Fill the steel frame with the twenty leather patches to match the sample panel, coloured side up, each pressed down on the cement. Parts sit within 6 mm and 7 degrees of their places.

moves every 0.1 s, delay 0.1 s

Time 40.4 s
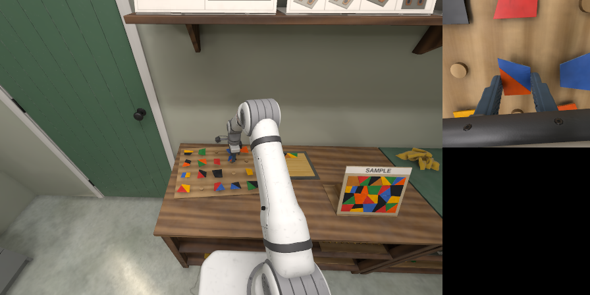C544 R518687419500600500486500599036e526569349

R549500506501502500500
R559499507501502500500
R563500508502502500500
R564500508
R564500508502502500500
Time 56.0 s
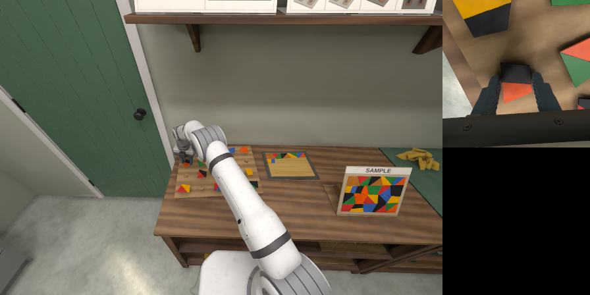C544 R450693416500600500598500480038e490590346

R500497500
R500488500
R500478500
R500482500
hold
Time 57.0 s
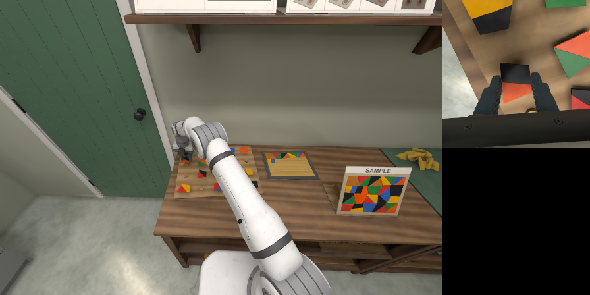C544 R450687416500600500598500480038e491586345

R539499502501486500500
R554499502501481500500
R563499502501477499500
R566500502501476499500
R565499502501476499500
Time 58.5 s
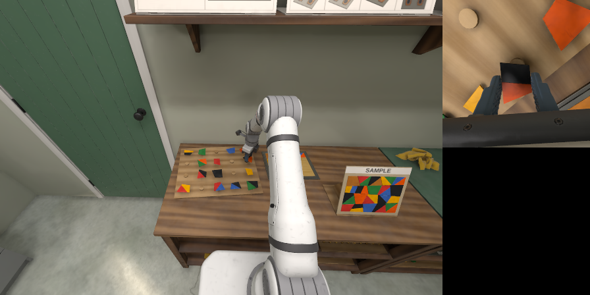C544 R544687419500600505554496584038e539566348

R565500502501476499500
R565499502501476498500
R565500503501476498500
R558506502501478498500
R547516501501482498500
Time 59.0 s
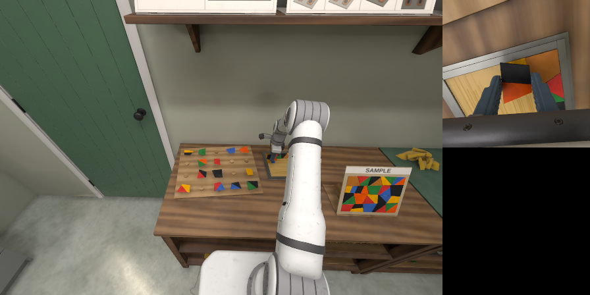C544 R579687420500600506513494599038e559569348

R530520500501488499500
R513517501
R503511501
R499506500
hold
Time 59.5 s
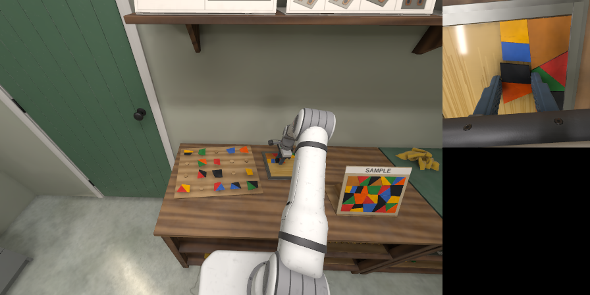C544 R589695421500600507499493600038e567577350

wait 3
R500500499500500500510
R500500500500500500504
hold
hold
R499500502500502500500
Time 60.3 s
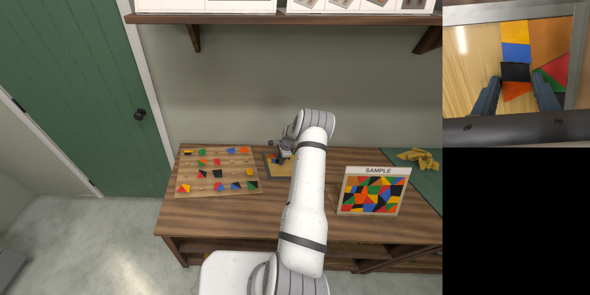C544 R589695421500600507499493600042e567577350

R497501505500505500500
R497501506500505500500
hold
R500499499
R500495495
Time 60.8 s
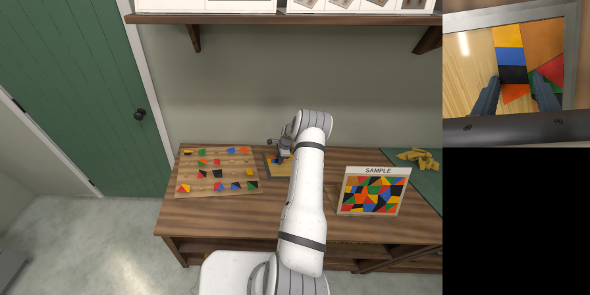C544 R589695422501600506504494600042e566578351

R492487495501503501514
R479477500500508501500
R463478505499514501500
R449487508499519501500
R441495508499522501500
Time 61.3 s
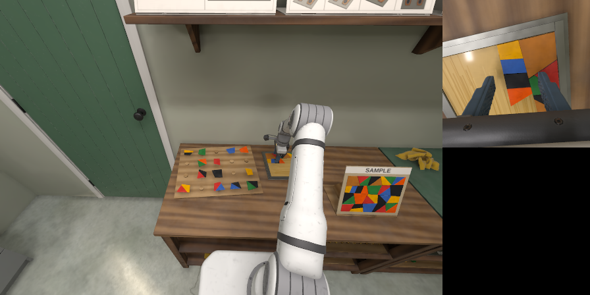C544 R580688422500600506515494599056e561572349

R438499509499523501500
R438500509499523502500
R439500509499523502500
R439500509499523501500
R438500509499523501500
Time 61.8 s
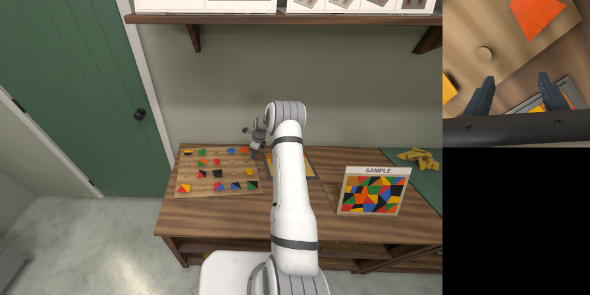C544 R548687427501600505554496584056e543571351

R438500510499523501500
R439500509499523501500
R439500509499523501500
R439499509499523501500
R439500509499523501500
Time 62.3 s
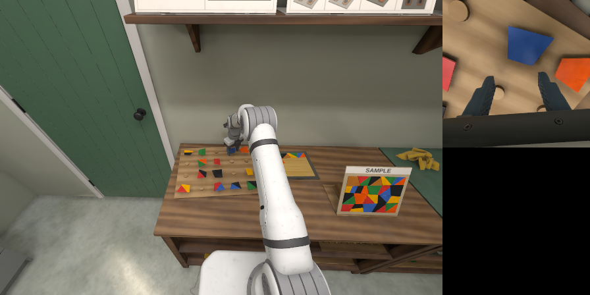C544 R516687432501600503584497555056e525578354

R439500509499523501500
R439500509499523501500
R439500509499523501500
R445503508500521501500
R455507506500516501500
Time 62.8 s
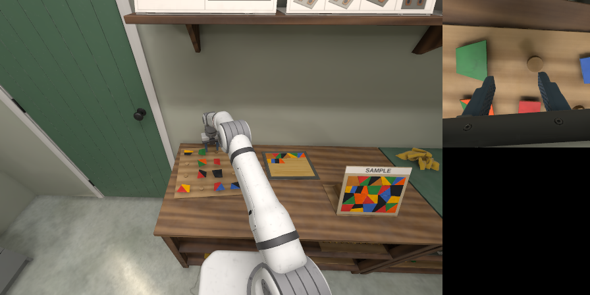C544 R483687437501600500599499515056e508593355

R472507504500511500500
R488504502
hold
hold
hold
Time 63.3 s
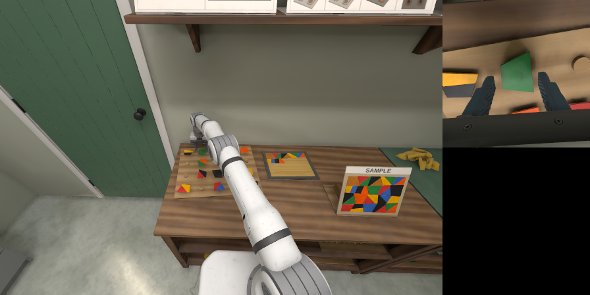C544 R470689439501600500600499498056e502606355

R500500500
hold
R500504500
R500511500
R500513500500500500485
R500507500
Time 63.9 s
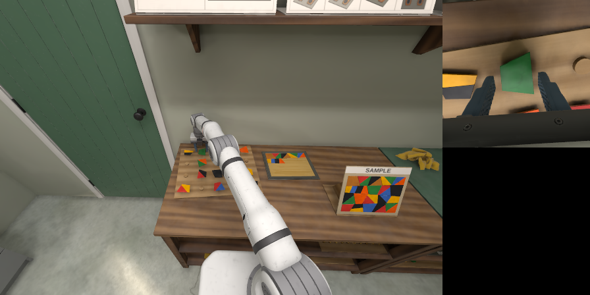C544 R470691439501600500600499498056e502607356

R500501500
hold
hold
hold
R500493500
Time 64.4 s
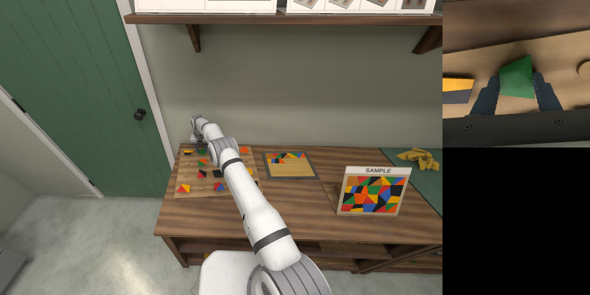C544 R470693439501600501600499498044e502609356

R500482500500500500496
R500479500
R500488499
hold
hold
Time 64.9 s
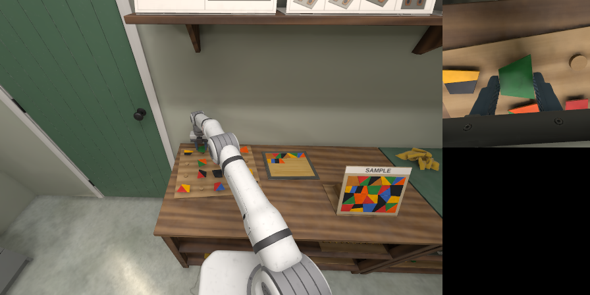C544 R470687439501600501600499498043e502604355

hold
R514499498500495500500
R530500496500490500500
R547498494501485501500
R557499493501481500500
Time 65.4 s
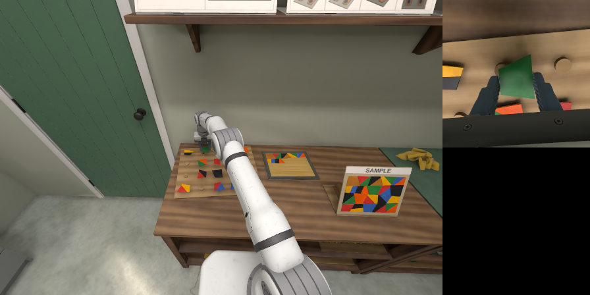C544 R478687438501600501600499508043e505598355

R562499492501479500500
R562500492500479499500
R562499492500479499500
R562499492501478499500
R563499492501478499500
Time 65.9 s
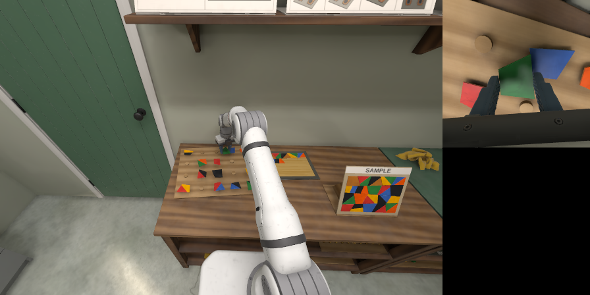C544 R511687434500600502589499545043e521581355

R562499491501479499500
R562500492501479499500
R562500492501478499500
R562499492501478499500
R562499492501479499500
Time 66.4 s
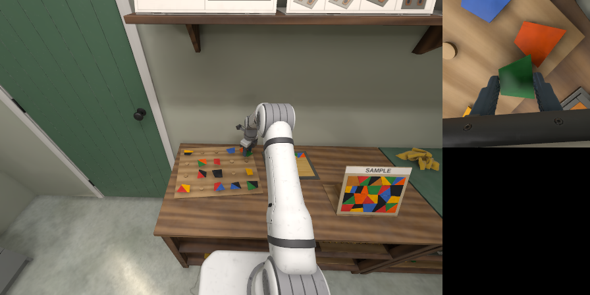C544 R543687429500600504565497576043e539574353

R562500491500479499500
R562500492501478498500
R562500492501478498500
R562499492501479498500
R562500492501479499500
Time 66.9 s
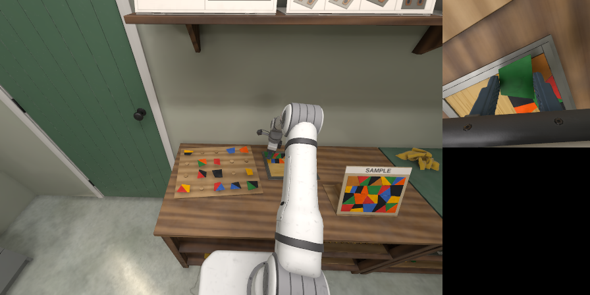C544 R576687424500600505531495595043e557573350

R560502492501479499500
R550511493501482499500
R537519495501487498500
R520520497500493499500
R507514499
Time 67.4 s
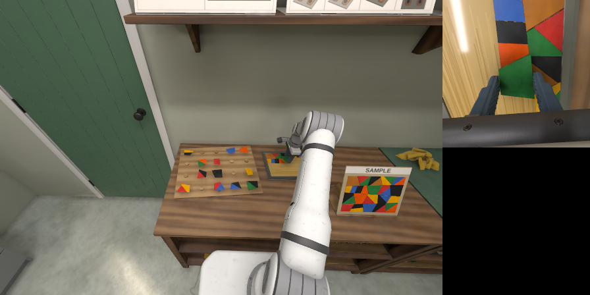C544 R602692421500600506500494600043e573578348

R500508499
R499503500
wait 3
R500500500500500500510
R500500500500500500505
hold
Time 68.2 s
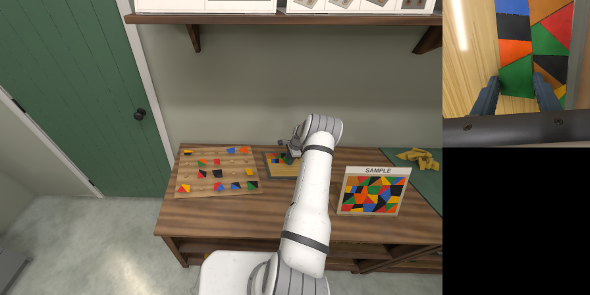C544 R603695421500600506499494600043e574582349

hold
R499500501500501500500
R496500504500504500500
R495500505501504500500
R497500503
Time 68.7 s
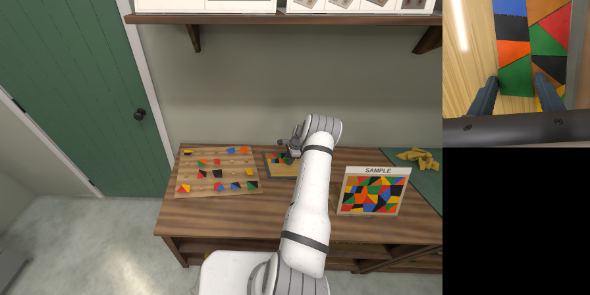C544 R602695421500600506502494600048e573582349

R499499499500501500500
R500495495
R493487490500500500512
R480477487500499500500
R463478483499497500500
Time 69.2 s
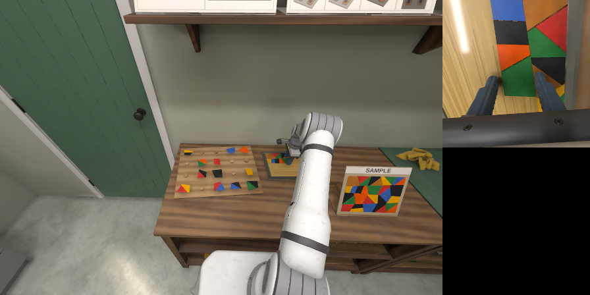C544 R600693420501600506504494600048e572578348

R449488478499496500500
R441496474499496500500
R439499473499496500500
R439499473498496500500
R439500473498496500500
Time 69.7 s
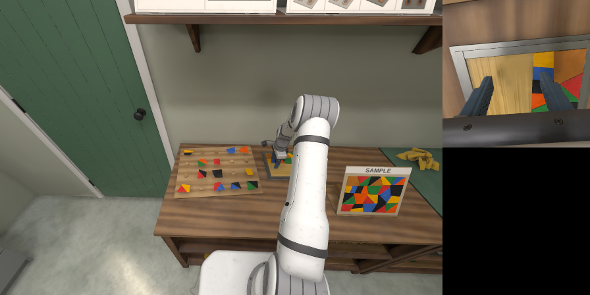C544 R574687409501600505498495600060e558562344

R439499473499496500500
R439499472499496500500
R439500473498496501500
R439500473498496501500
R439499474499496500500
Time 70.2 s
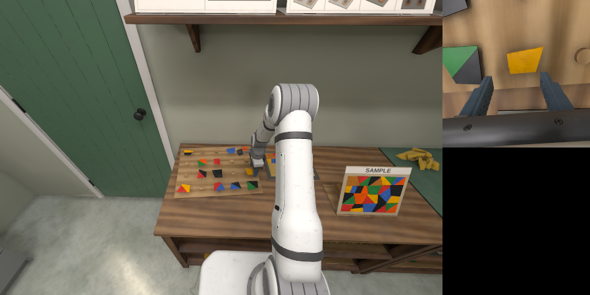C544 R542687395501600503490497599060e540553340

R439499473499496500500
R439500473499496501500
R439500473499496501500
R445502475499497500500
R456506480499498500500
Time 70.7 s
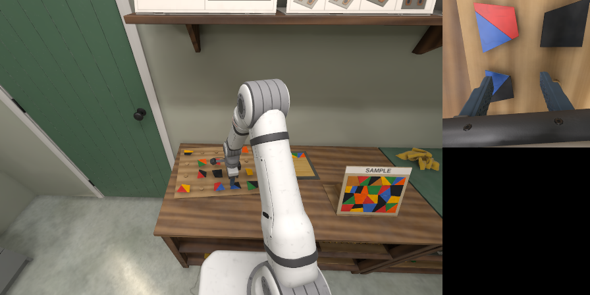C544 R509687380501600502483499599060e520549334

R472508488499498501500
R488504495499499501500
hold
hold
R500500500
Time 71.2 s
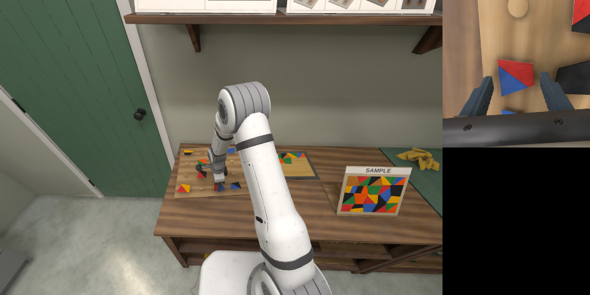C544 R496689375501600500481500598060e512550332

hold
hold
R500508500
R500514500500500500485
R500511500
R500504500
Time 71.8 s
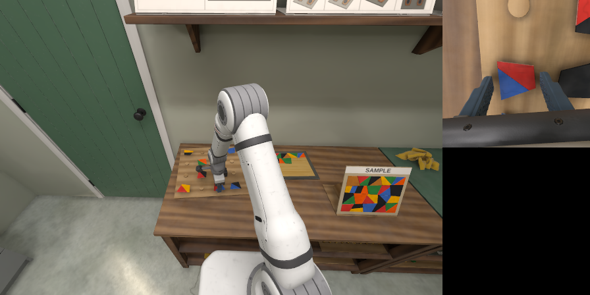C544 R496692375500600500481500598060e511552334

hold
R500498500
R500488500
R500478500500500500496
R500482499
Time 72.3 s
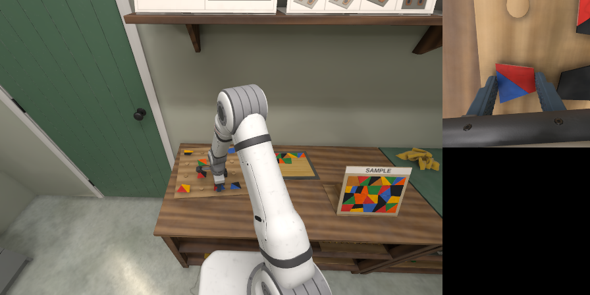C544 R496692375500600500481500598049e511552333

hold
R500500501
hold
hold
hold
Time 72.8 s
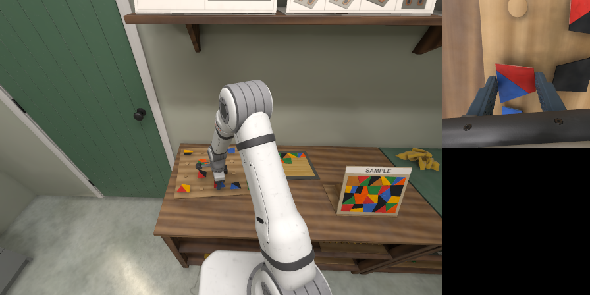C544 R496687375500600500481500598049e512549331

R514500505
R529500511501501500500
R546500518501503500500
R556500522501503500500
R561500524501503500500
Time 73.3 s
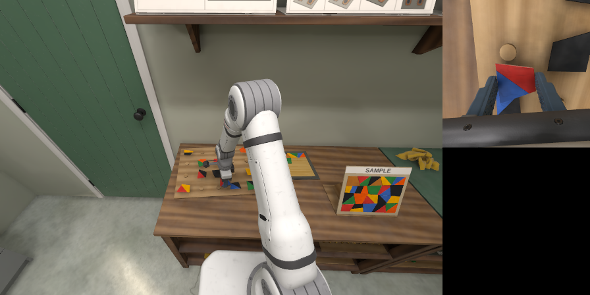C544 R507687379500600501482499598049e519549333

R562500524501503500500
R561500524501503499500
R561500524501503499500
R561500525501503499500
R561500524501503500500
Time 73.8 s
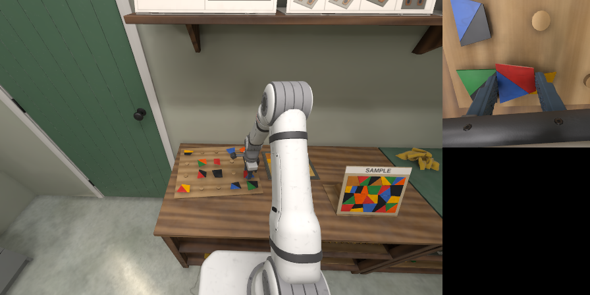C544 R539687392500600502488498599049e539552339

R561500524501503500500
R561500524501503499500
R561500524501503499500
R561500524501503500500
R561500524501503500500
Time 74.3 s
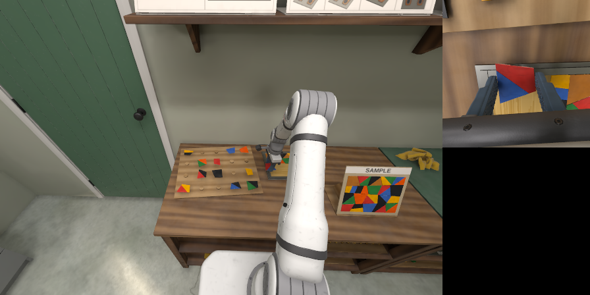C544 R572687404500600503493497600049e557560342

R561500524501503500500
R560500524501503499500
R559502523502503499500
R549510519
R537518514501502500500
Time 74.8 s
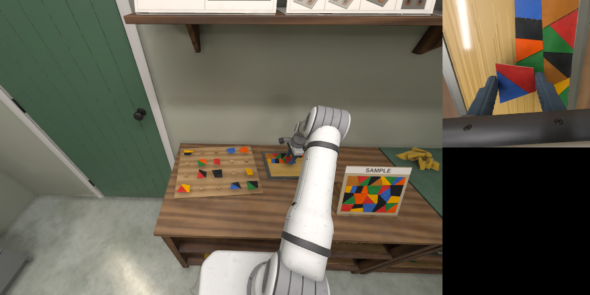C544 R604688417500600505499495600049e574574346

R519519508
R506514503
R500507501
R499503500
hold
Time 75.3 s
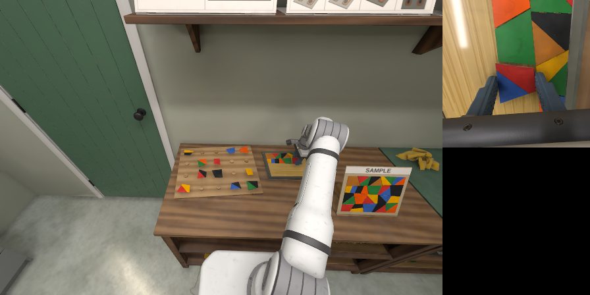C544 R615695421501600505501495600049e580586348

hold
hold
R500500500
hold
hold
R500500500500500500510
R500500500500500500505
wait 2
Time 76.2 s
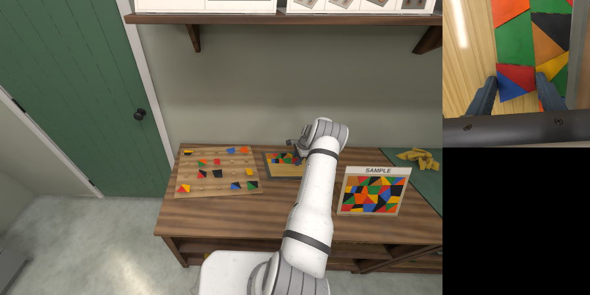C544 R614695421501600505501495600055e580586348

R499501501500501500500
R498501505500504500500
R497501506500505500500
hold
R499499499
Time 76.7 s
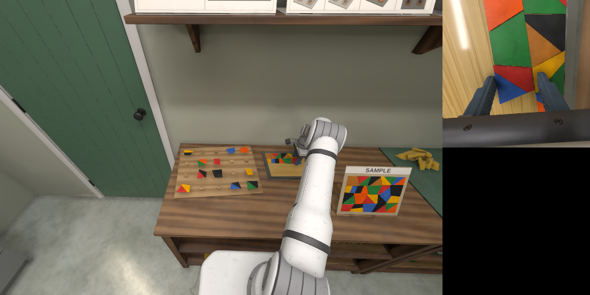C544 R614695422501600505505495600054e579587349

R499495495
R492487492501500501513
R480477492
R464478491500499500500
R449487489499498499500
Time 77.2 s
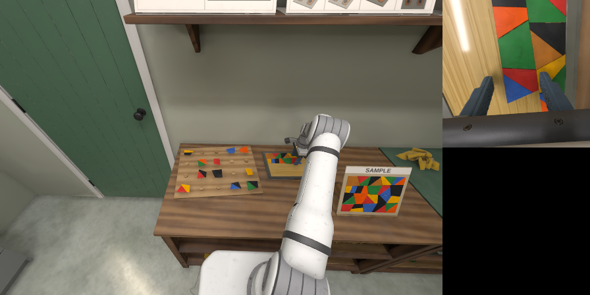C544 R609690420500600506505494600064e577580347

R441496488498498500500
R439499487
R439500487499498500500
R439499486499498500500
R439499487499498500500
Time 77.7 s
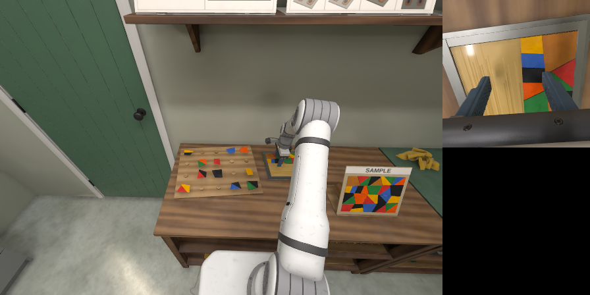C544 R580687414501600504502496600067e561566346

R440500487499498500500
R439500487499498501500
R439500486499498501500
R439499487499498500500
R439499487499498500500
